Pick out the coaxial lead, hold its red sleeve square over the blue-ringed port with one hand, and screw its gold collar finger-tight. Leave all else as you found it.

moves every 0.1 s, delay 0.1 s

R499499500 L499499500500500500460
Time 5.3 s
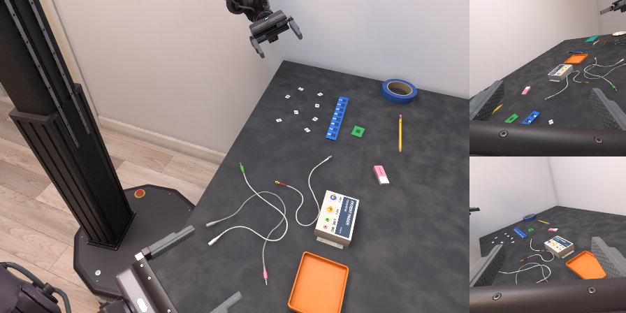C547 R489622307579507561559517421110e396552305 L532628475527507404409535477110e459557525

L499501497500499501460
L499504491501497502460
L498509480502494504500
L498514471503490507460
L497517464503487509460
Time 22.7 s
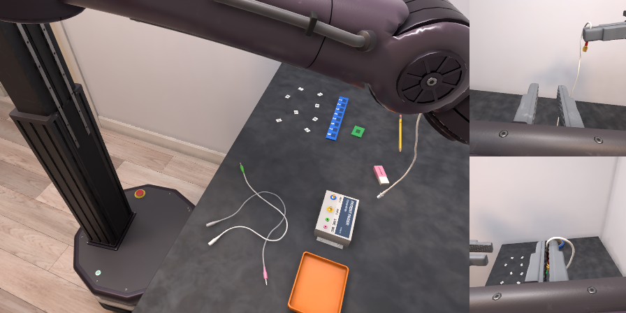C547 R567556353540522589591499459004e458519317 L547568376592519465465500406024e481563477

hold
hold
hold
hold
hold
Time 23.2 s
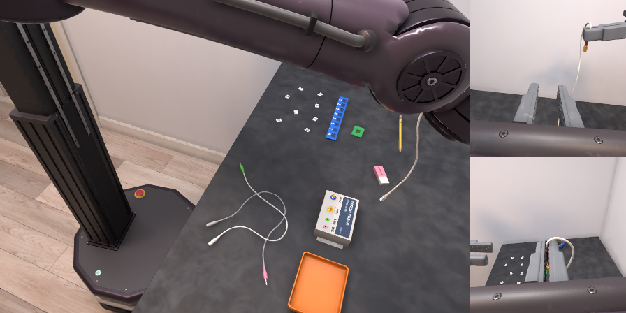C547 R567556353540522589591499459004e458519317 L547568376592519465465500406024e481563477

hold
hold
hold
hold
hold
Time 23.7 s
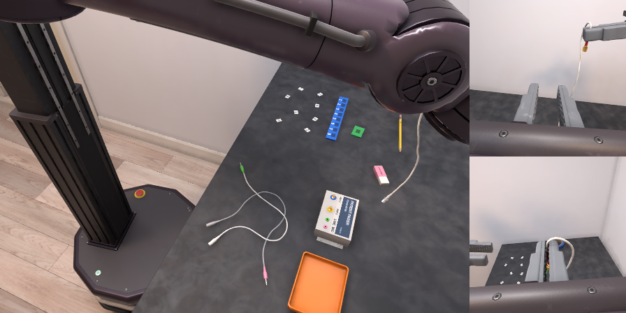C547 R567556353540522589591499459004e458519317 L547568376592519465465500406024e481563477

hold
hold
hold
hold
R498500502 L498500502
R498502502e506505507 L498502502e500504500
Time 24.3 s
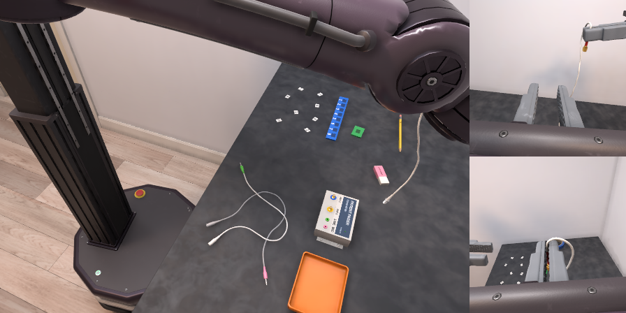C547 R567556353540522589591499459004e458519317 L547568376592519465465500406024e481563477

R497505502e505508507 L499505502e500508499
R498508502e505511506 L499509501e500511499
R498511502e505514506 L499512501e500513499
R498514502e504517506 L499514501e500516499
R498517502e504520505 L499517502e500518500
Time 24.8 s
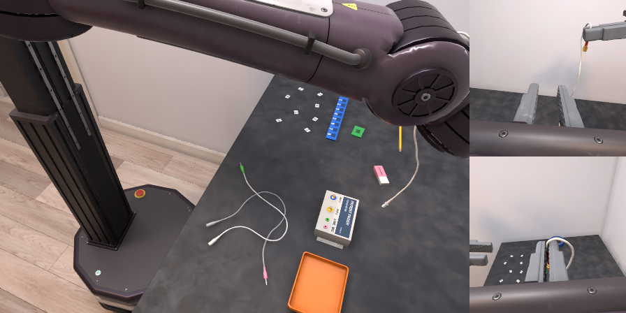C547 R567562353540522589591499459004e459526317 L547574376592519465465500406024e481570477

R498520502e505522506 L498520502e500520500
R498523502e505524507 L499523502e499521500
R498523503e505524507 L499523501e499521499
R498520502e505522506 L499521501e499521499
R498519502e505522506 L498520501e500520499
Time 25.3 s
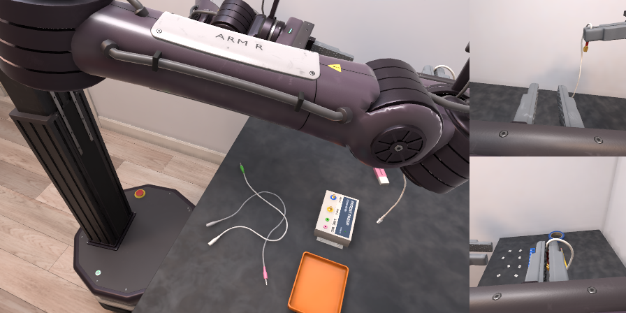C547 R567575353540522589591499459004e459538318 L547587376592519465465500406024e480581477

R497519502e505522506 L498519501e500520499
R497519502e504522506 L499518502e500520500
R498518502e504521506 L499519502e500520500
R498517502e504520505 L499518501e500520499
R498518502e504521505 L499519501e500520499
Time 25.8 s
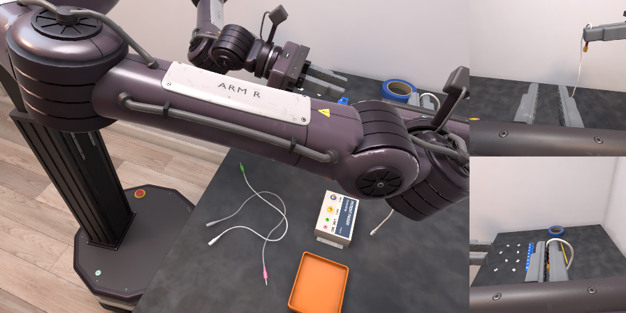C547 R567585353540522589591499459004e459549318 L547598376592519465465500406024e480593477

R498518502e504521505 L499518501e500520499
R498519502e504522506 L499519502e500520500
R498519502e504521506 L498519501e500520500
R498518502e504521505 L498518501e500519499
R498518502e504521505 L499517501e500520499
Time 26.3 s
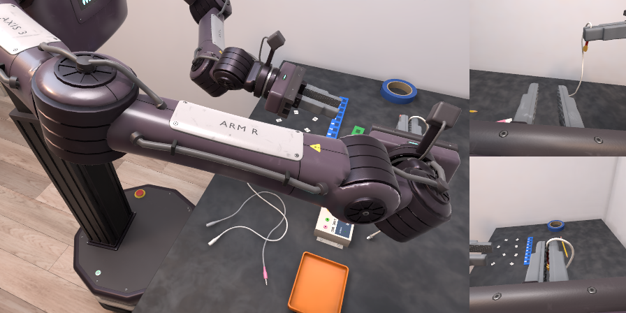C547 R567597353540522589591499459004e459560318 L547610376592519465465500406024e480604477

R498519501e504522506 L499519501e500520500
R498519501e504522506 L499520501e500520500
R498518502e504521505 L499519502e500520500
R498519502e504521505 L499520502e499520500
R498518502e504520505 L499518501e500520499
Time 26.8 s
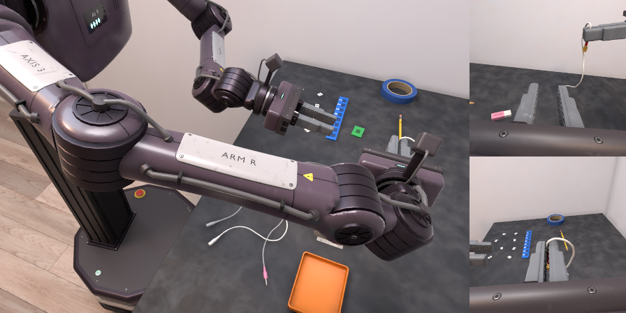C547 R567607353540522589591499459004e459572318 L547620376592519465465500406024e480615477

R498519502e504521505 L499518501e500520499
R498518502e504521505 L499518501e500520500
R498518502e504521505 L499518501e500520500
R498518502e504521505 L499519501e500520500
R498518502e504521505 L499519501e500520500
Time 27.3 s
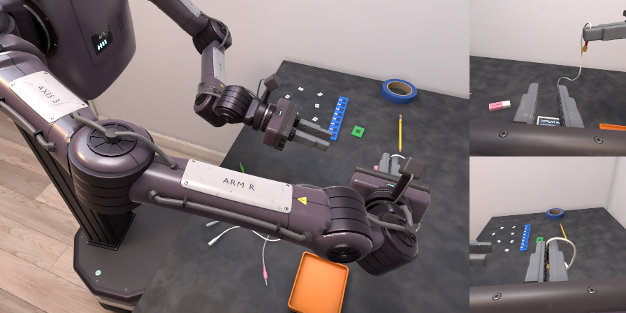C547 R567620353540522589591499459004e459583318 L547632376592519465465500406024e480626477

R498519501e504521505 L499519502e500520500
R498519501e504521505 L499519502e500520500
R498519502e504522505 L499519501e500520499
R498519502e503522505 L499519501e500521499
R498520501e503522504 L499520501e500521499
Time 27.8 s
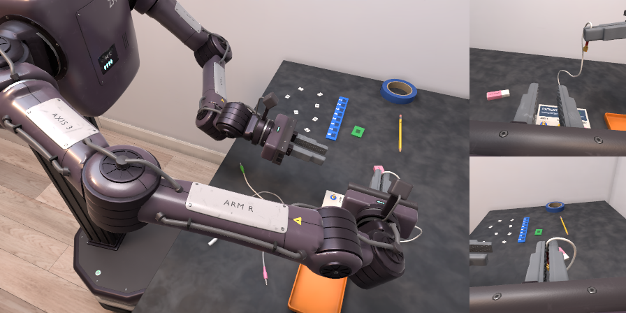C547 R567631353540522589591499459004e459594318 L547643376592519465465500406024e480638477

R498520501e503522505 L498520501e500521500
R498519502e504522505 L498519501e500521499
R499519502e504522505 L499520501e500521499
R499519502e503522504 L499520501e500521500
R498520501e503522504 L499520501e500521500
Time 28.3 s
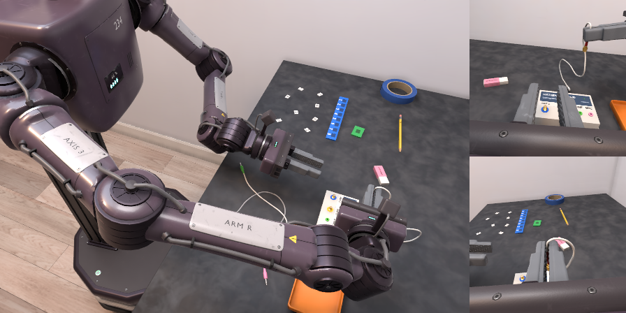C547 R567642353540522589591500459004e459606318 L547654376592519465465500406024e480649477

R498519501e503522504 L499519501e500521500
R498517502e503521504 L499517501e500521500
R498514502e503519503 L499514501e501520499
R498511501e503515503 L499511501e501516499
R499507501e503510504 L499508501e500510500
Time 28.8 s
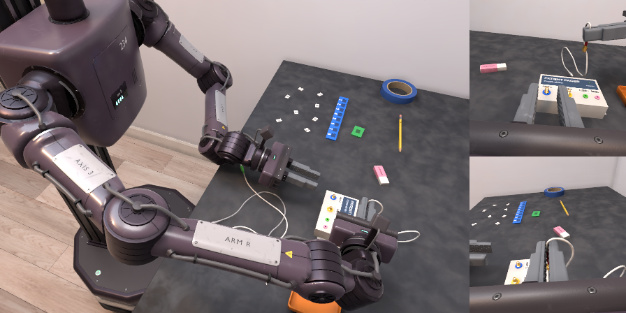C547 R567652353540522589591499459004e459616317 L547665376592519465465500406024e481660477

R499504501e503506504 L499505501e500505500
R498502502
hold
hold
hold
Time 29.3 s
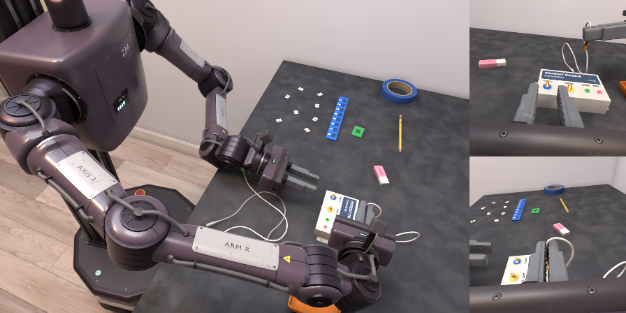C547 R567653353540522589591499459004e459617317 L547666376592519465465500406024e481661477

R497500504500499500500
R495501508500497500500
R493503514500496500500
R491505519500495500500
R490506522500494500500
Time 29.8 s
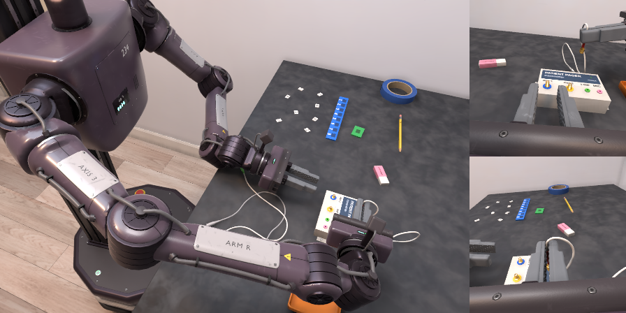C547 R565655358535522591594500465004e459618318 L547666376592519465465500406024e481661477

R489506523500493500500
R489506523500493500500
R489506522500493500500
R489505522500493500500
R490504520500494500500
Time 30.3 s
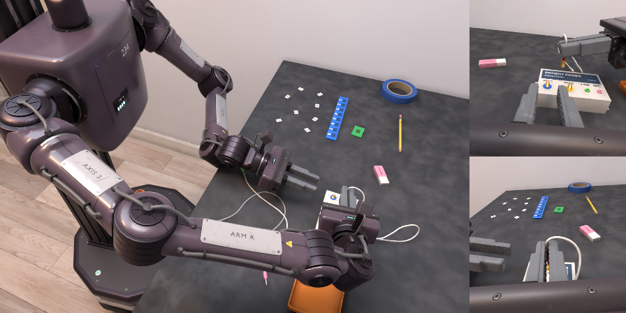C547 R560659369523521595597500476004e461619321 L547666376592519465465500406024e481661477

R493503515500496500500
R495502510500497500500
hold
hold
hold
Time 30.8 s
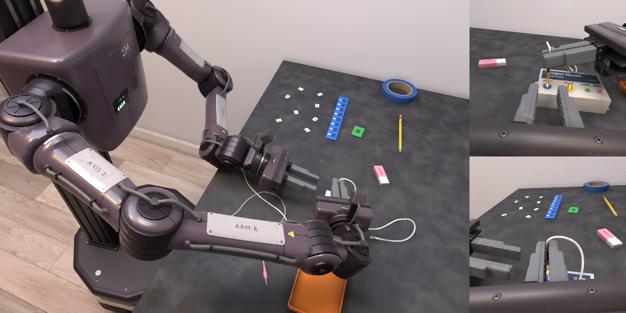C547 R558660374517521596598500482004e462619322 L547666376592519465465500406024e481661477

hold
hold
R499498500
hold
hold
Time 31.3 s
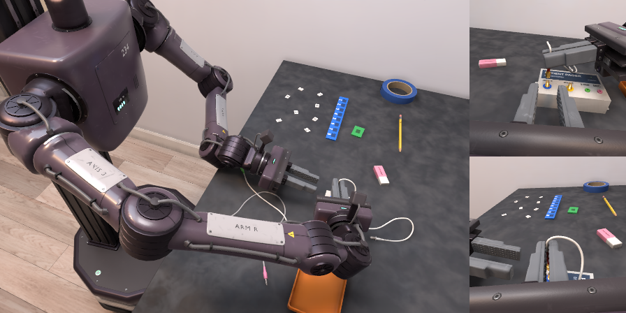C547 R558660374518521596598500482004e462619322 L547666376592519465465500406024e481661477

hold
hold
hold
hold
hold
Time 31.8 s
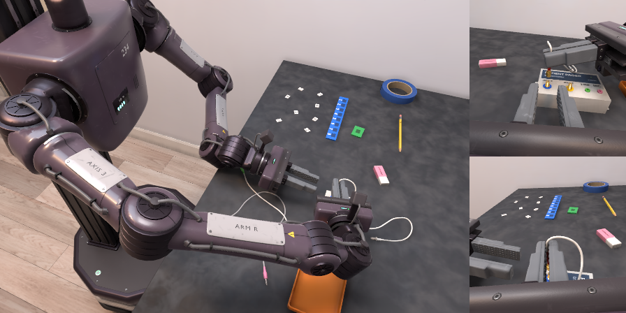C547 R558660374518521596598500482004e462619322 L547666376592519465465500406024e481661477

hold
hold
hold
hold
hold
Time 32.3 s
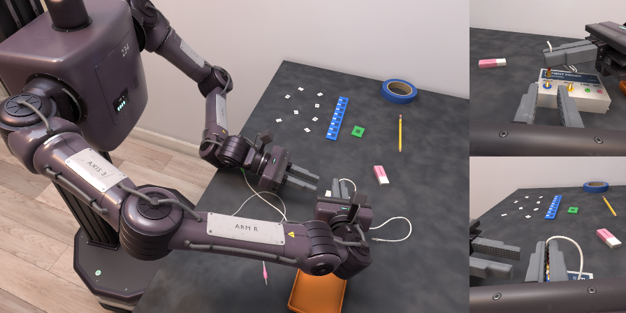C547 R558660374518521596598500482004e462619322 L547666376592519465465500406024e481661477

hold
hold
hold
hold
hold
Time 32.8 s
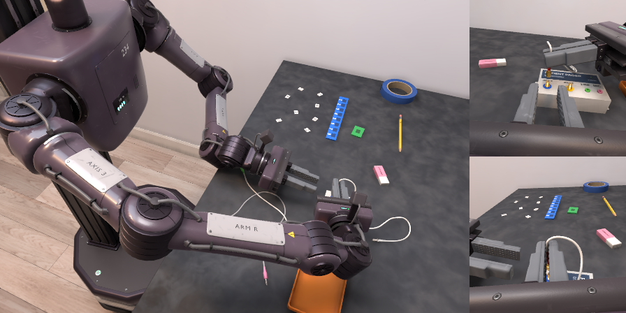C547 R558660374518521596598500482004e462619322 L547666376592519465465500406024e481661477

hold
hold
hold
hold
hold
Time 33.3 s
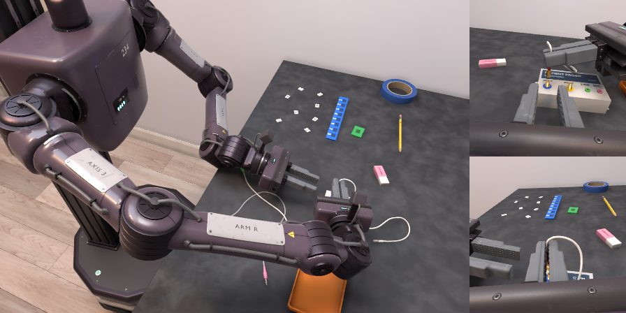C547 R558660374518521596598500482004e462619322 L547666376592519465465500406024e481661477

hold
hold
hold
hold
hold
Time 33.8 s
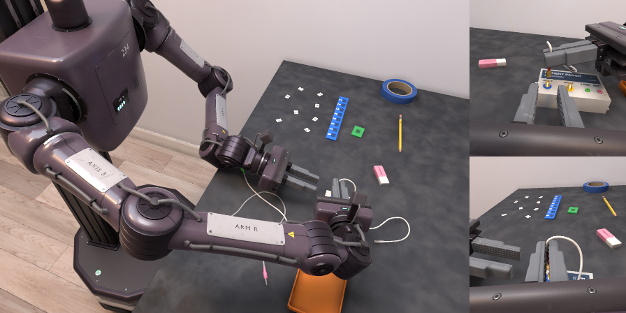C547 R558660374518521596598500482004e462619322 L547666376592519465465500406024e481661477

hold
hold
hold
hold
hold
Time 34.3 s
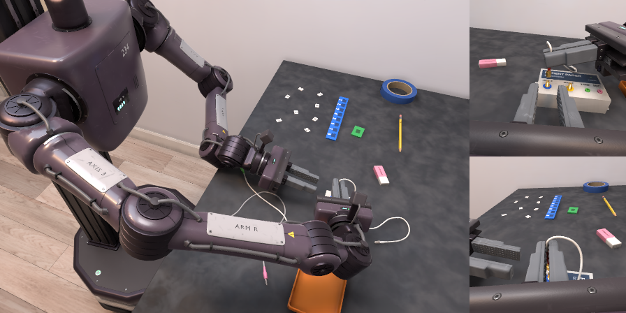C547 R558660374518521596598500482004e462619322 L547666376592519465465500406024e481661477

hold
hold
hold
hold
hold
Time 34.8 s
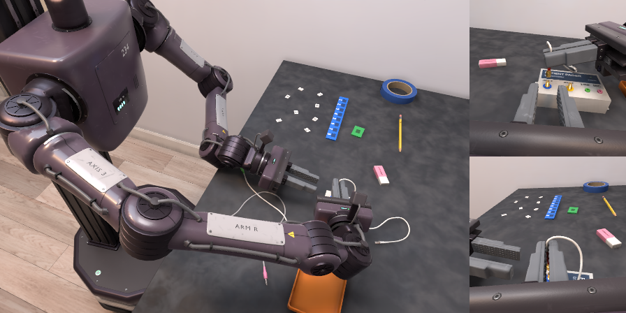C547 R558660374518521596598500482004e462619322 L547666376592519465465500406024e481661477

hold
hold
R498502501
R498505501
R498504501
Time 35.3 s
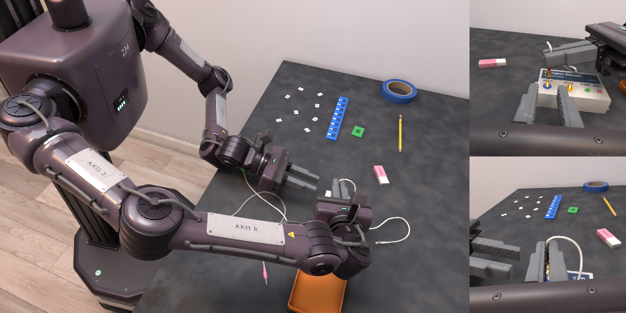C547 R558661374518521596598500482004e462620322 L547666376592519465465500406024e481661477

R499502501
R499501501
R498501502
R498501502
R499501501
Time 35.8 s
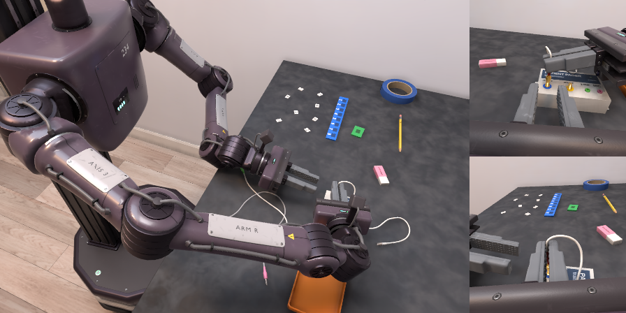C547 R558663374517521596598500482004e463620323 L547666376592519465465500406024e481661477

R499501501
R499501501
L500499501
hold
hold
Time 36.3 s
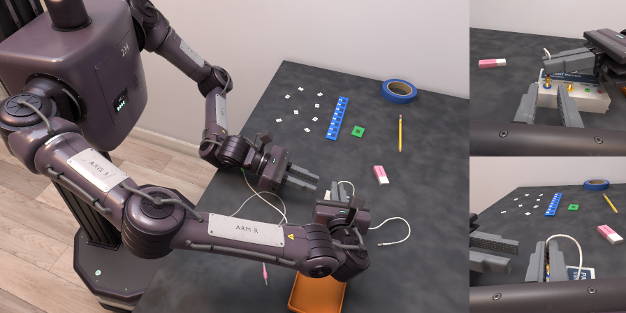C547 R558663374517521596598500482004e463621323 L547666376592519465465500406024e481661477

hold
hold
L503501499500496500493
L507503497500492500500
L510505495500488500500e503495465
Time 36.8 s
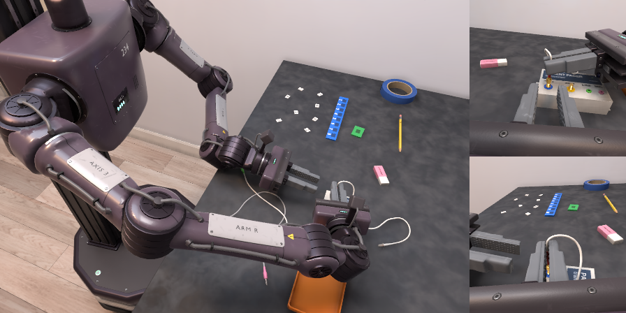C547 R558663374517521596598500482004e463621324 L548666376593519469469500405024e481661473

R499499501 L500499501500500500500
hold
L500499501500500500497
hold
hold
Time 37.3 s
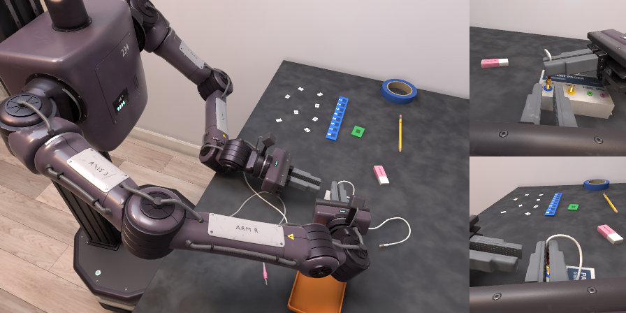C547 R558663374517521596598500482004e463621323 L548666375593519470469500405014e481661473

L499499501500500502500
L499499501501499503500e505495500
L500499501501499504500e507493501
L500499501501500504500
hold
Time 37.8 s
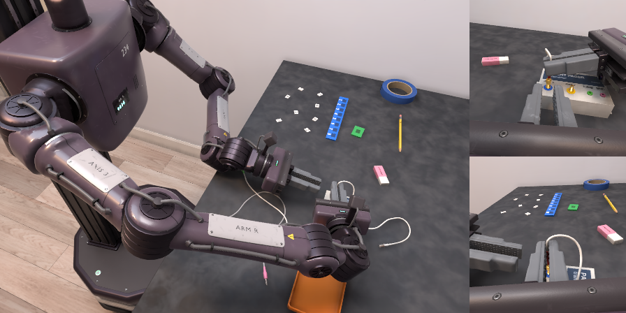C547 R558663374517521596598500482004e463621323 L548666375592524471470500405014e483659473

hold
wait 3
L499499500
hold
hold
hold
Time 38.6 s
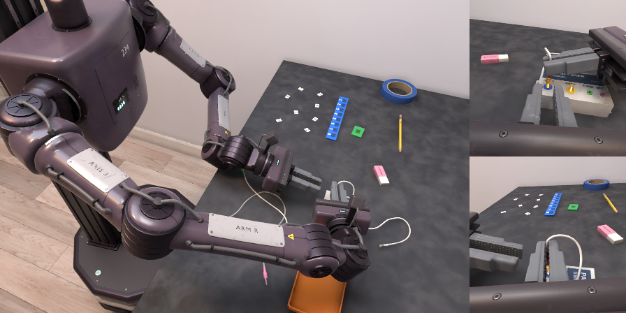C547 R558663374517521596598500482004e463621323 L548666375592525471470500405014e483659473

Le508491502
L499499500e519479505
Le522472506
Le521471505
Le518472505
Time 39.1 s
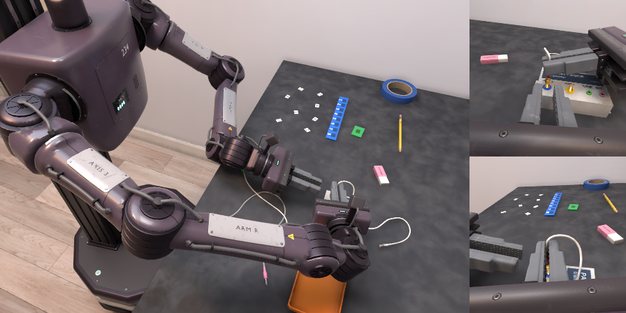C547 R558663374517521596598500482004e463620323 L548666375592525471470500405014e492647475

L499499501500500501500e515474504
Le512476504
Le510478503
Le509480502
Le507481502
